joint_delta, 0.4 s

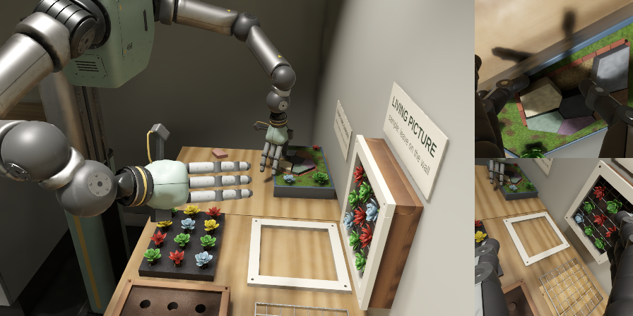R joints -30 65 46 94 -71 40 97, 464 -472 355, 56 74 -37, 81 -41 42, 126, tips 0 -75 145, 23 74 147, 0 74 147, -23 74 147. L joints 77 21 -106 78 -73 -16 35, 557 155 69, 7 15 -99, 39 91 17, 58, tips 0 39 145, 23 -84 142, 0 -37 147, -23 -85 142. Torso joints 924. Base. Camera 600 -1016 721, -14 86 -49, 98 17 1

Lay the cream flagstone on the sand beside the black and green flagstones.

L501523498513504497489501t500501500i500500500m500500500r500502501 B500500500
